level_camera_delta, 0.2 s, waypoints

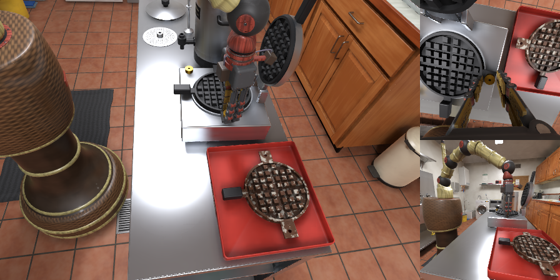R 95 516 481, 1 100 1, 34 1 -94, 36. Camera 1445, 6 81 59, 100 -8 0

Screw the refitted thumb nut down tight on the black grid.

R499502500499471500502
